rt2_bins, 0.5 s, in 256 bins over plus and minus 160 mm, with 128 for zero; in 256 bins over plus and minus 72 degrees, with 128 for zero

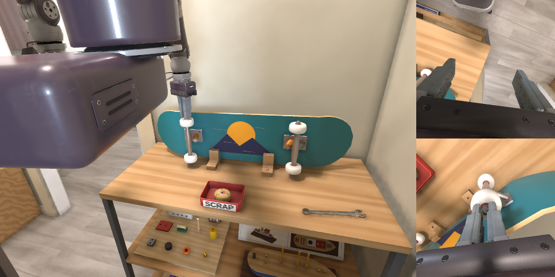R 568 -118 233, -1 0 -100, 62 78 -1, 12. L 328 150 351, 0 0 -100, 0 100 0, 94. Base. Camera -231 -328 495, 90 15 -41, 13 -99 -6

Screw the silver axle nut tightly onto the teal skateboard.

0 129 128 128 127 127 23 249 128 128 128 128 128 128 0 128 128 128
